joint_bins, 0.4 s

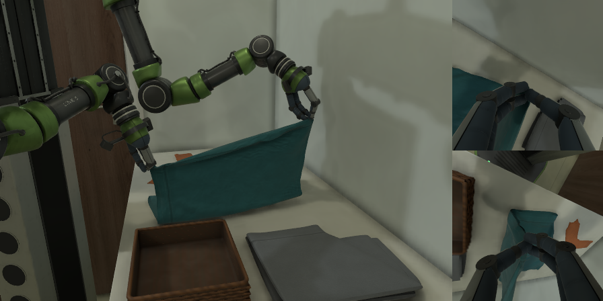R joints -75 -25 129 -32 -102 -60, 201 34 180, 6 40 -91, -70 66 25, 0, tips 0 -2 140, 12 2 143, -12 5 144. L joints 6 9 108 30 -68 121, 637 236 278, 42 11 -90, 65 -73 22, 0, tips 0 4 141, 12 -8 144, -12 -8 144. Torso joints 747. Base. Camera 523 -778 469, -13 95 -28, 99 13 -3

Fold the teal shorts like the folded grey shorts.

128 128 128 128 128 128 0 128 128 128 128 128 128 128 128 128 128 128 128 128 128 128 0 128 128 128 128 128 128 128 128 128 128 128 128 128
